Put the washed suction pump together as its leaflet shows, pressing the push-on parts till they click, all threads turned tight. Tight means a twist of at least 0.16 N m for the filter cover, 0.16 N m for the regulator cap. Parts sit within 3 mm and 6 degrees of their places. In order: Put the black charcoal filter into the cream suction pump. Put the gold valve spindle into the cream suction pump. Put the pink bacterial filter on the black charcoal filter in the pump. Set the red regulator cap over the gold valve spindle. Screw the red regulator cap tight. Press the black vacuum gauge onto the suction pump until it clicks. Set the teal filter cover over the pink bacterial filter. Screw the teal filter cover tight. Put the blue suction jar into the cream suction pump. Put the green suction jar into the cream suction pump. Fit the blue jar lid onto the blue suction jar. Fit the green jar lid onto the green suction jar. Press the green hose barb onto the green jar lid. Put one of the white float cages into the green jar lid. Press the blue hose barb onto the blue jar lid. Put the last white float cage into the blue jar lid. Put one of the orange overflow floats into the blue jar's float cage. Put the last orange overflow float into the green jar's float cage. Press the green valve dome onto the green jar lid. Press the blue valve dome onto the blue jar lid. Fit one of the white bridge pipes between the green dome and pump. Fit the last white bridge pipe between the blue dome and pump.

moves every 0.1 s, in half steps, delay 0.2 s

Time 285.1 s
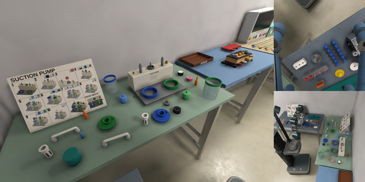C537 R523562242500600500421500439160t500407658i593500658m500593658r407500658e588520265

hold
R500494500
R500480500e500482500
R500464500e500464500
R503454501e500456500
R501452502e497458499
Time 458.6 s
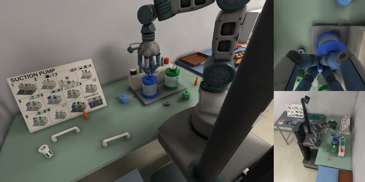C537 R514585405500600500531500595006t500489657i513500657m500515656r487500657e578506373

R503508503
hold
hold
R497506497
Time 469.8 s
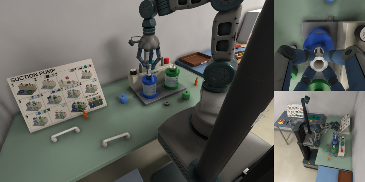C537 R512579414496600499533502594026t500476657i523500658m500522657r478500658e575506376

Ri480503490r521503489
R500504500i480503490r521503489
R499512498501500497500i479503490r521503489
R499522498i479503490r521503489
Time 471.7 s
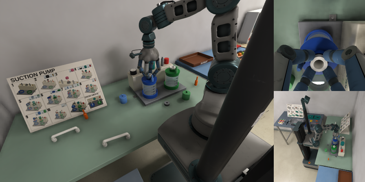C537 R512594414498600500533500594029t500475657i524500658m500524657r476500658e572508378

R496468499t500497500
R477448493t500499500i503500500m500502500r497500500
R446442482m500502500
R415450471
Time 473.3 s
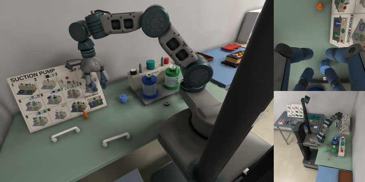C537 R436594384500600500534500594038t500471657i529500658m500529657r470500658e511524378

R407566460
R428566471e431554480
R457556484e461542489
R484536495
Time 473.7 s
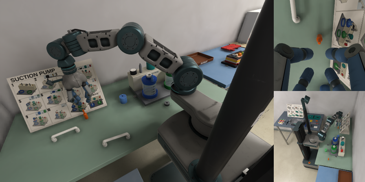C537 R419606376501600500534500594038t500471657i529500658m500529657r470500658e490535373

R496514501
hold
hold
hold
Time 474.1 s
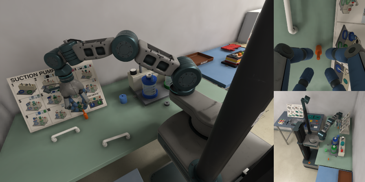C537 R417611375500600500534500594038t500471657i529500658m500529657r470500658e488538372

hold
R504506501t500505500i494500499m500496500r506500499
R508512499
R506516500t500505500r506500499
R502518499t500505500i496500500m500496500r505500500
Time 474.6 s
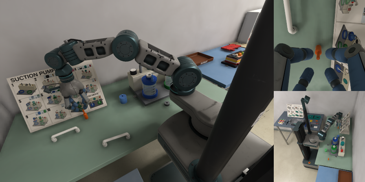C537 R417612375500600500534500594034t500474657i527500657m500527657r473500658e489538373

R502520499t500505500i496500500m500496500r504500500
R502520499t500505500i496500500m500496500r504500500
R500518500t500505500i496500500m500496500r504500500
R500514500t500505500i496500500m500496500r504500500
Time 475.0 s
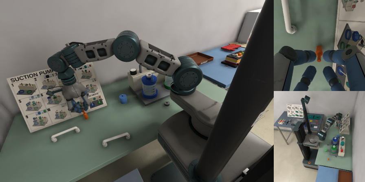C537 R418616375500600500534500594023t500480657i521500657m500522657r479500657e489539373

Rt500505500i496500500m500496500r504500500
Rt500505500i496500500m500496500r504500500
R500500500t500505500i496500500m500496500r504500500
Rt500505500i496500500m500496500r504500500
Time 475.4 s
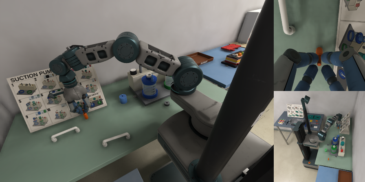C537 R418618375500600500534500594012t500486657i517500657m500518657r484500657e489540373

Rt500505500i496500500m500496500r505500500
Rt500503500i495500500m500496500r505500500
Rt500500499i495500500m500501500r506500500
R501496502t500500499i500500499r504500500
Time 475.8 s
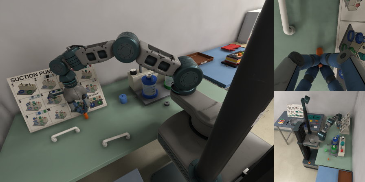C537 R418618375500600500534500594005t500490659i513500658m500515658r487500658e489540373

R501480502t500506497i495500497m500494497r505500497
R505460503t500509496i490500494m500489495r510500493
R526440508t500510495i486500492m500486493r513500491
R549428520i487500493r512500493
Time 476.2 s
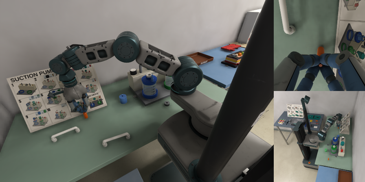C537 R418615376500600500534500594004t500492657i512500658m500515657r489500658e490538373

R571424532
R585428536e585452523
R592432538
R594434539
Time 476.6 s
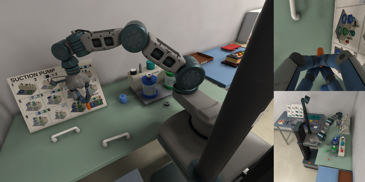C537 R430600380499600500534500594002t500492657i511500657m500514657r490500657e505527376

R594436539
R594438539
R597438540
R598440542
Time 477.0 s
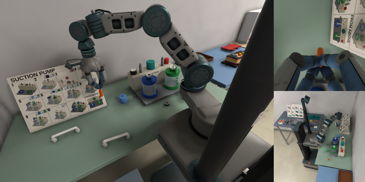C537 R450586389499600500534500594002t500492657i511500657m500514657r490500657e525517380

R598444542
R600450541499498498500m500486493r510501494
R604456542
R607464545
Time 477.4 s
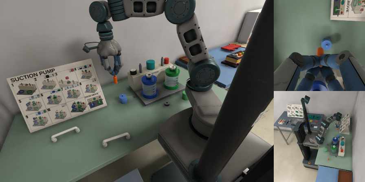C537 R474572399499600500533500594002t500492657i511500657m500514657r490500657e544510381

R608480547
R607494545
R602512543
R590528538
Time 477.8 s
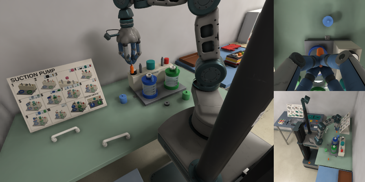C537 R495567407499600500533500594002t500492657i511500657m500514657r490500657e564507379

R559538525
R530536514i488501494r510501495
R510522505
hold
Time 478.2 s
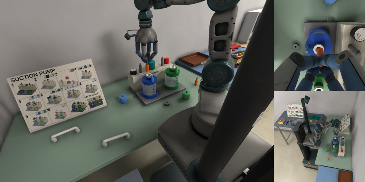C537 R511573414500600499533501594002t500492657i511500657m500514657r490500657e573506377

hold
hold
Rt500509495i488501493m500485492r510501495
Ri488501493r510501495
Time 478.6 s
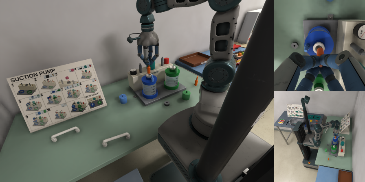C537 R512575415500600500533500594002t500492657i511500657m500514657r490500657e573506377

R501504497i488501493r509501495
R500510494i488501494r509501495
R500520494i488501493r509501495
R501530496i488501493r509501495
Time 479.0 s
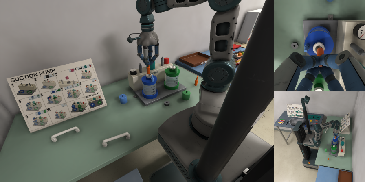C537 R512576414500600500533500594002t500492657i511500657m500514657r490500657e573506377

R500538500i488501493r509501495
R500544500i488501493r509502495
R500546500i488502494r509502495
R500542500i488502494r509502495
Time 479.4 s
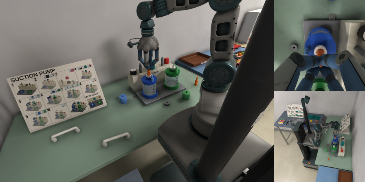C537 R512583414500600500533500594002t500492657i511500657m500514657r490500657e572506377

R502530499i488502494r509502495
R502514499i488502493r509502495
Ri488502493r509502495
Ri488502493r509502495
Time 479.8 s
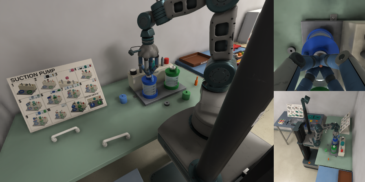C537 R512591414500600500533500594002t500492657i511500657m500514657r490500657e571507378

Ri488502494r509502496
Rt500505498i494501497m500492496r504501498
R500502500t500501500i500500499m500499500r500500499
Rt500498500i502500500m500502500r498500500
R500504500t500496500i504500500m500504500r496500500
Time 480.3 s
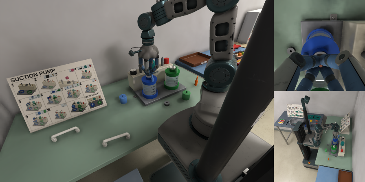C537 R512591414500600500533500594003t500492658i512500657m500514657r489500658e572507378

R500494500t500487500i510500500m500511500r490500500
R503472501t500485500i513500500m500514500r488500500
R523450507t500490500i507500500m500507500r492500500
R556438518t500497500i502500500m500499500
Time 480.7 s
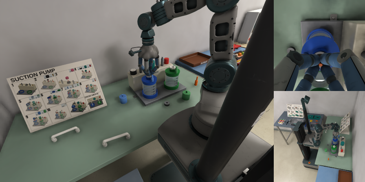C537 R512589414500600500533500594019t500483658i519500657m500521658r483500658e572506377

R588446526
R607466533
R617488536
R620506535m500499500
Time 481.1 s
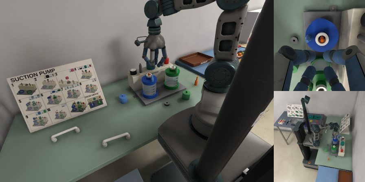C537 R529577419499600500533500594027t500477658i523500657m500523658r477500658e584505372

R620520533
R617532532e538502481
R615542532
R614550528
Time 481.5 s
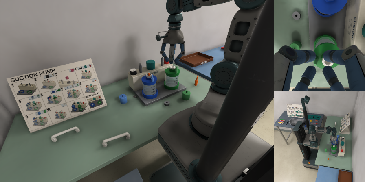C537 R552580425499600500533501594026t500477658i523500657m500523658r477500658e593505366

R606558529
R602566528
R597572526
R587580522
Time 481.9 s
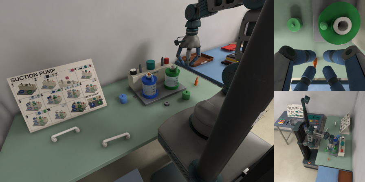C537 R576592432500600499533501594026t500477658i523500657m500523658r477500658e597506367

R566574516
R538558509
R516536503
R505516503
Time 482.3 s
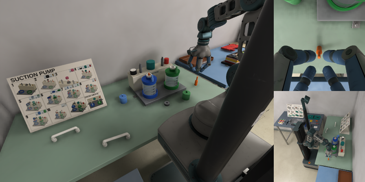C537 R594609436499600499533501595026t500477658i523500657m500523658r477500658e600509374

hold
R498500501
hold
hold
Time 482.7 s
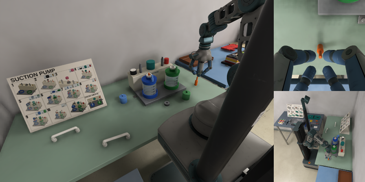C537 R595611436500600500533500594026t500477658i523500657m500523658r477500658e600509375

R499512503t500505500i495500500m500495500r505500500
R499526503
R499532503t500505500i495500500m500495500r505500500
R499530503t500505500i495500500m500495500r505500500
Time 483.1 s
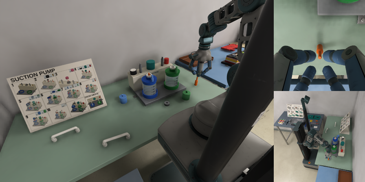C537 R594614436500600500533500594019t500481658i520500657m500519658r480500658e600510376

R500518500t500505500i495500500m500495500r505500500
Rt500505500i495500500m500495500r505500500
R500500500t500505500i495500500m500495500r505500500
Rt500505500i495500500m500495500r505500500
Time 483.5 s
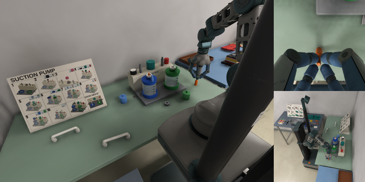C537 R594618437500600500533500594009t500486658i515500657m500515658r485500658e600510379

Rt500501500i495500500m500499500r506500500
Rt500503498i497500498m500496498r503500498
R500498500t500506496i493500495m500491495r507500495
R498482501t500509495i489500493m500487493r512500493
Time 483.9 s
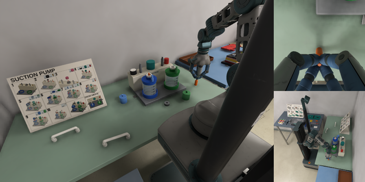C537 R594618437500600500533500594005t500488659i512500659m500513659r488500659e600510379

R496458499t500509495i487500493m500486492r513500492
R482432497i488500494r513500493
R465412496
R450396495t500508496e495490459
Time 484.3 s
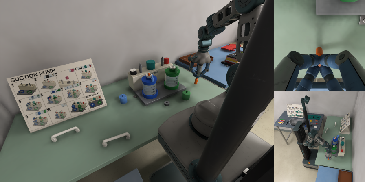C537 R594612437500600500533500594002t500490657i511500657m500512658r489500657e599508374

R439390494
R432390492
R425396495
R413406492
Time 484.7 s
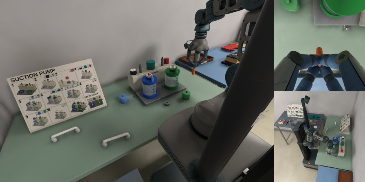C537 R582589435500600500533500594002t500490657i511500657m500511658r489500657e597506367

R405422491
R401456492
R405492493
R430518493
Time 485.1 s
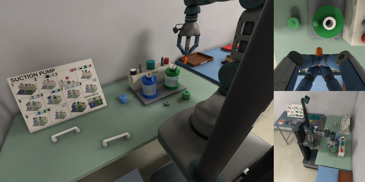C537 R563570434500600500533500594002t500490657i511500657m500511658r489500657e592506368

R461532496
R485524499
hold
hold
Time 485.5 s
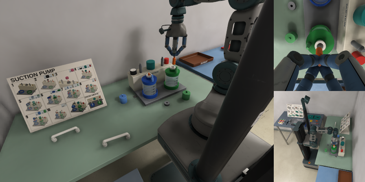C537 R551574433500600500533500594002t500490657i511500657m500511658r489500657e588506371

hold
R501510502
R501520502
R501528502
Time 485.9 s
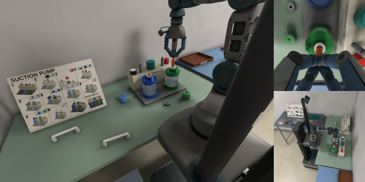C537 R550575433500600500533500594002t500490657i511500657m500511658r489500657e588506372

R500534500
R500540500
R500544500
R500544500
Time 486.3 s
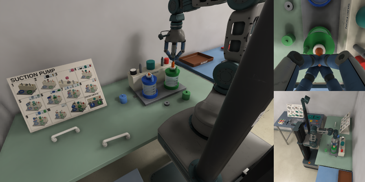C537 R550582433500600500533500594002t500490657i511500657m500511658r489500657e588506373

R500538500
R500522500
hold
hold
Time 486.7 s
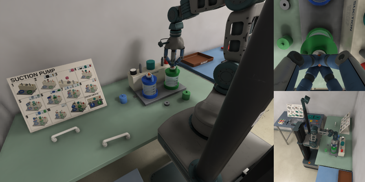C537 R550591433500600500533500594002t500490657i511500657m500511657r489500657e587506374

hold
Rt500506497i491500495m500490495r509500495
R500502500t500502499i497500498m500497498r503500498
R500504500t500499500i501500500m500501500r499500500
R500502500t500497500i503500500m500503500r497500500
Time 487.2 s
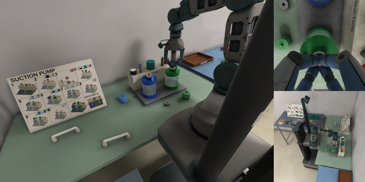C537 R550591433500600500533500594002t500490657i511500657m500511658r489500657e587506374

R501484497t500495500i505500500m500505500r495500500
R504466492t500482500i517500500m500517500r483500500
R515456470t500473500i527500500m500527500r473500500
R526464445t500473500i527500500m500527500r473500500
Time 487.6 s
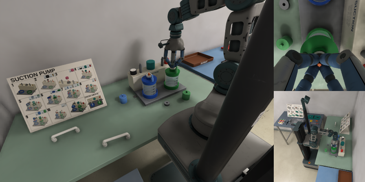C537 R551588432500600500533500594011t500485657i515500657m500516658r484500657e588506372

R538496423t500484500
R544534414
R544568421
R539588433m500501500
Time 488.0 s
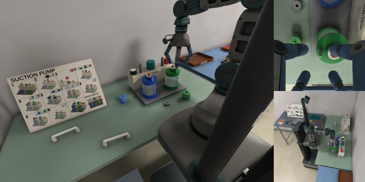C537 R557585419500600500533500594068t500456658i543500658m500543658r457500658e598505358

R532598448
R527598460
R517578476
R509552489
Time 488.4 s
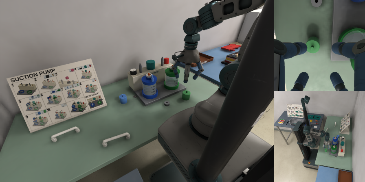C537 R565604406500600500533500594070t500455658i545500658m500545658r455500658e601506354

R504526494
hold
hold
hold
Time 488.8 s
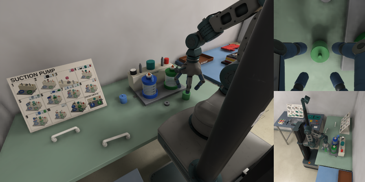C537 R567614403500600500533500594070t500455658i545500658m500545658r455500658e600505356

hold
hold
R499512503t500506500i495500500m500495500r505500500
R497528505
R497538505t500506500i495500500m500495500r505500500
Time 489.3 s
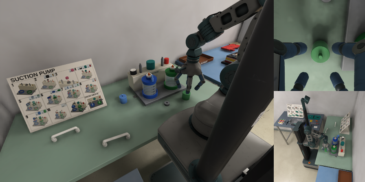C537 R567614403500600500533500594070t500455658i545500658m500545658r455500658e599505357

R499542503t500506500i495500500m500495500r505500500
R500538500t500506500i495500500m500495500r505500500
R500532500t500506500i495500500m500495500r505500500e489508518
R499518498t500506500i495500500m500495500r505500500
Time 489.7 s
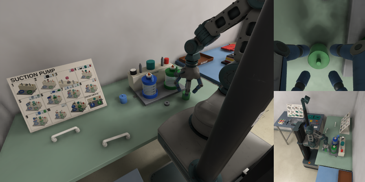C537 R566623404500600499533500594055t500464658i538500657m500538658r461500658e594505364

Rt500506500i495500500m500495500r505500500
Rt500506500i495500500m500495500r505500500
Rt500501500i495500500m500498500r505500500
R502496499i495500500m500500499r502500500
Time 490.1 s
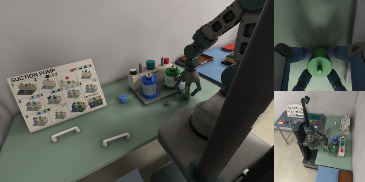C537 R566626404500600500533500594043t500471658i533500657m500533658r467500658e594507365

R502478499t500503499i499500499m500497499r502500499
R501452502t500512495i487500494m500484494r514500494
R499420503t500519491i475500488m500472488r526500488
R496396508t500523488i468500483m500465482r533500482
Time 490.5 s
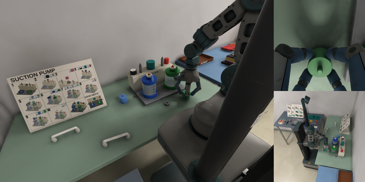C537 R567622404500600500533500594042t500472658i530500658m500533658r469500658e597506361

R490384516
R485380524r532500483
R478384536
R472392549
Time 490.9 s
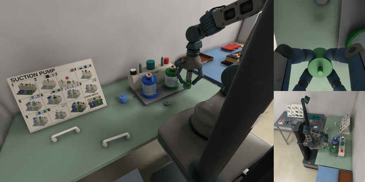C537 R565596407499600500533500594038t500474657i528500657m500532657r471500657e603507351

R462406565
R453424576
R450460581e452500579
R455496575e457506575
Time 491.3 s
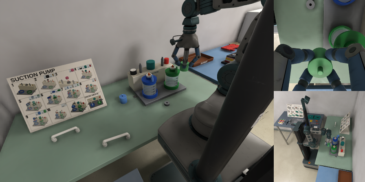C537 R559577418499600500533500594038t500474657i528500657m500532657r471500657e596506360

R470524552
R479534532
R490524514
hold
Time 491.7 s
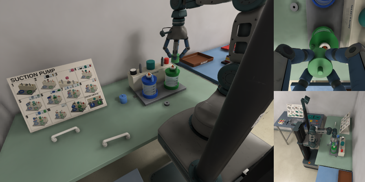C537 R551577431500600499533501594038t500474657i528500657m500532657r471500657e589507372

hold
hold
R500512500
R500522500
